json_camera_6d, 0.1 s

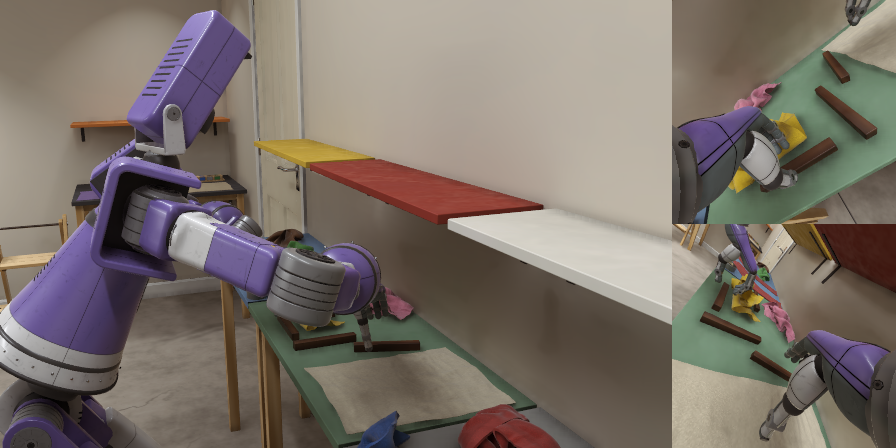R 73 220 1369, 21 90 38, 13 -41 90, 96, tips 15 -12 123, 21 106 124, 4 106 125, -13 107 122. L -119 212 1613, -2 98 20, -95 5 -32, 35, tips 15 -22 124, 21 -71 125, 4 -71 125, -12 -72 122. Base. Camera 605, -2 -98 -22
{"right": {"position": [0.073, 0.220, 1.369], "rotation": [-0.971, 0.138, 0.198, 0.125, -0.413, 0.902], "gripper": 0.096, "thumb": [0.015, -0.012, 0.123], "index": [0.021, 0.106, 0.124], "middle": [0.004, 0.106, 0.125], "ring": [-0.013, 0.107, 0.122]}, "left": {"position": [-0.119, 0.212, 1.613], "rotation": [0.320, 0.198, -0.926, -0.947, 0.051, -0.317], "gripper": 0.035, "thumb": [0.015, -0.022, 0.124], "index": [0.021, -0.071, 0.125], "middle": [0.004, -0.071, 0.125], "ring": [-0.012, -0.072, 0.122]}, "base": [0.000, 0.000, 0.000]}

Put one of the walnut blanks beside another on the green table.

{"right": {"position": [0.073, 0.220, 1.369], "rotation": [-0.971, 0.138, 0.198, 0.125, -0.413, 0.902], "gripper": 0.096, "thumb": [0.015, -0.012, 0.123], "index": [0.021, 0.106, 0.124], "middle": [0.004, 0.106, 0.125], "ring": [-0.013, 0.107, 0.122]}, "left": {"position": [-0.119, 0.222, 1.615], "rotation": [0.320, 0.197, -0.927, -0.947, 0.059, -0.315], "gripper": 0.034, "thumb": [0.015, -0.022, 0.124], "index": [0.021, -0.071, 0.126], "middle": [0.004, -0.072, 0.125], "ring": [-0.012, -0.072, 0.122]}, "base": [0.000, 0.000, 0.000]}
